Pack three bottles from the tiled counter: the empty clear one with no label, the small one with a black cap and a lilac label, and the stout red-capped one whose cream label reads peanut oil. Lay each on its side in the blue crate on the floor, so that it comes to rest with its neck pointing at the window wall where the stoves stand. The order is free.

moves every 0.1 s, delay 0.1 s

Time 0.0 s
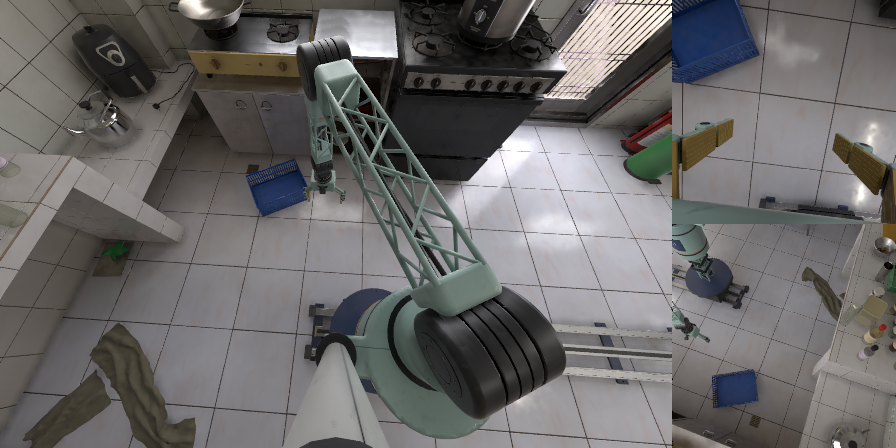C566 R488789416500600500600500494176e498589393 E504566

hold
R500502500
R500507500e500507500
R500514500e500514500
R500521499e500521500
R500525500e500525500
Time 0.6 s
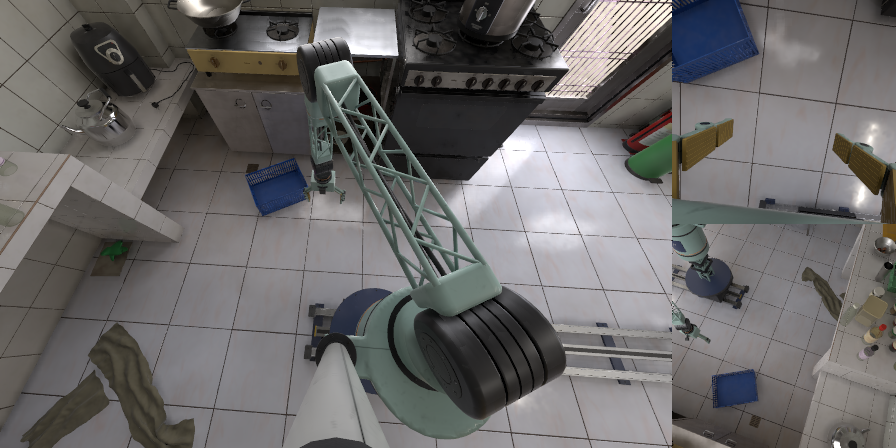C566 R488789416500600500600500494176e498588393 E504566

R500528500e500528500
R500526500e500526500
R500524500e500524500
R500523501e500523500
R500523500e500523500
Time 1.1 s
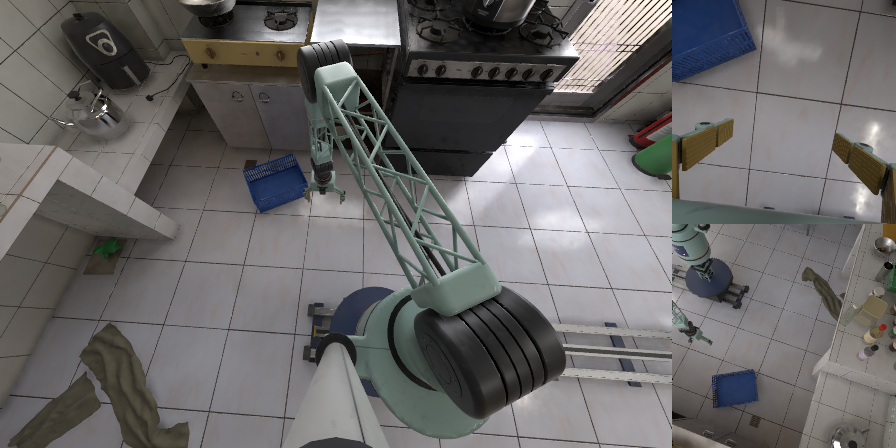C566 R488791416500600500600500494176e498591393 E504566

R500521500e500521500
R500520500e501519500
R500521500e500521500
R500522500e500522500
R500521500e500521500
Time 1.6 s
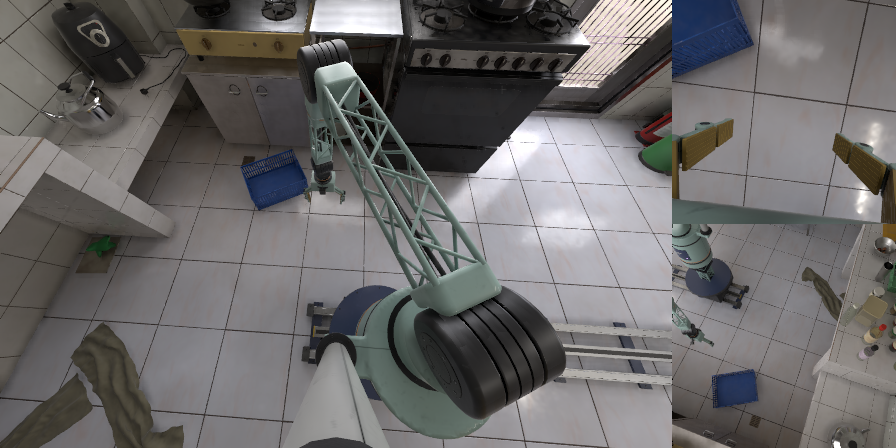C566 R488791416500600500600500494176e498589393 E504566

R500517500e500517499
R500513500e501512500
hold
hold
hold
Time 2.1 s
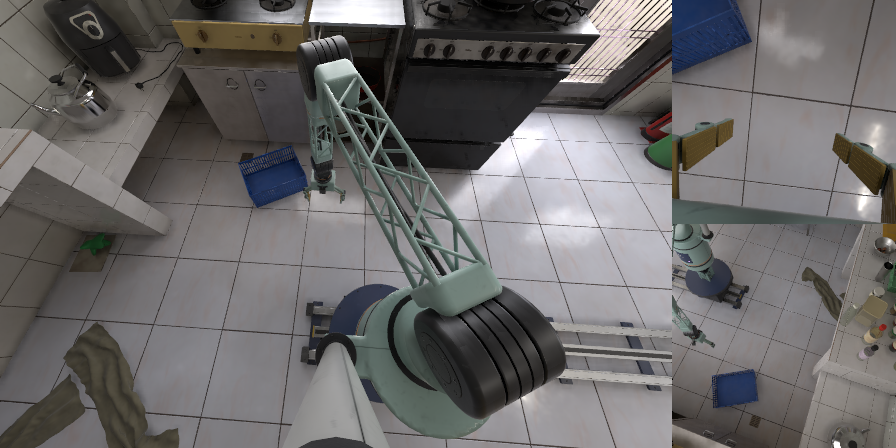C566 R488789416500600500600500494176e498589393 E504566

hold
hold
hold
B500507500
B500519500
B500534500
